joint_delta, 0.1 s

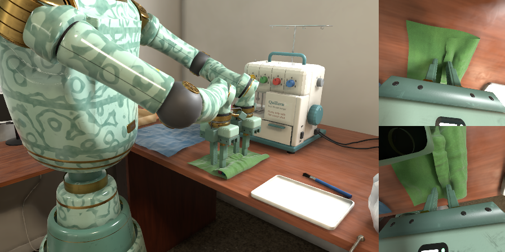R joints 65 -5 -90 78 90 -105 61, 386 93 27, 1 -1 -100, 84 -55 2, 22. L joints 59 40 -75 100 91 -102 -34, 448 195 28, -1 0 -100, 84 -55 -1, 22. Torso joints 317. Base. Camera 459 -761 416, -18 93 -31, 98 19 0

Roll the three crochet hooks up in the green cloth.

R498491494507501495519500 L494519499525498502506500 B500500500
